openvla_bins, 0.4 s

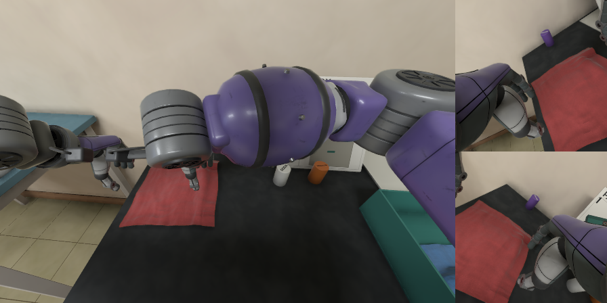R -71 53 389, 0 74 67, 0 -67 74, 50, tips 15 14 124, 21 79 125, 4 79 125, -12 79 122. L -250 53 389, 0 74 67, 1 67 -74, 50, tips 15 -14 124, 21 -79 126, 4 -79 125, -13 -80 121. Base. Head 0 42. Camera 442, 0 -74 -67

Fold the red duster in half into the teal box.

130 132 145 128 129 129 107 128 132 128 128 124 128 128 124 128 128 124 128 130 132 145 128 129 129 107 128 124 128 128 131 128 128 132 128 128 132 128 128 128 128 128 128
